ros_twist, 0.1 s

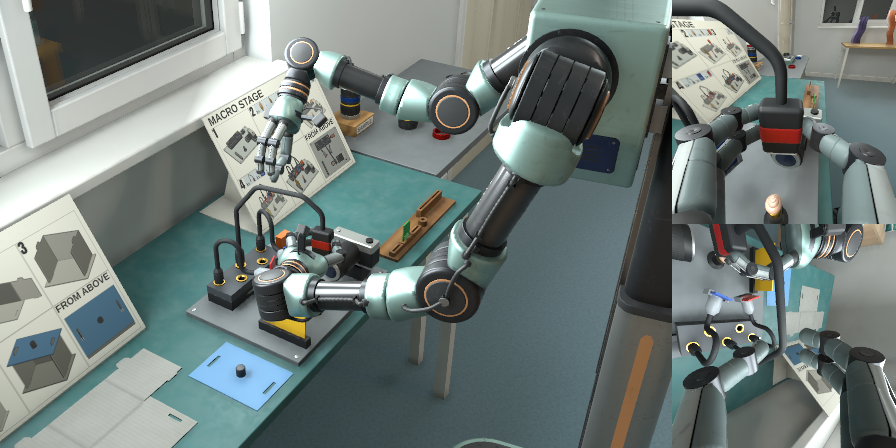R 608 -14 1004, -1 71 -70, -1 70 71, 30, tips 0 -24 146, 12 23 146, -12 23 147. L 487 16 887, 6 -98 -18, -100 -5 -5, 34, tips 0 23 145, 12 -29 146, -12 -27 147. Base. Camera -10 1158 1744, 32 -77 -55, -93 -38 0

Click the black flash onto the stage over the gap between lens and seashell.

right_twist: {linear: {x: 0.004, y: 0.051, z: -0.064}, angular: {x: -0.08, y: -0.03, z: 0.00}}
right_gripper: {position: 0.030}
right_thumb: {thumb_x: 0.000, thumb_y: 0.000, thumb_z: 0.000}
right_index: {index_x: 0.000, index_y: 0.000, index_z: 0.000}
right_middle: {middle_x: 0.000, middle_y: 0.000, middle_z: 0.000}
left_twist: {linear: {x: 0.002, y: -0.004, z: -0.002}, angular: {x: 0.00, y: 0.00, z: 0.00}}
left_gripper: {position: 0.019}
left_thumb: {thumb_x: 0.000, thumb_y: 0.000, thumb_z: 0.000}
left_index: {index_x: 0.000, index_y: 0.000, index_z: 0.000}
left_middle: {middle_x: 0.000, middle_y: 0.000, middle_z: 0.000}
cmd_vel: {linear: {x: 0.000, y: 0.000}, angular: {z: 0.00}}
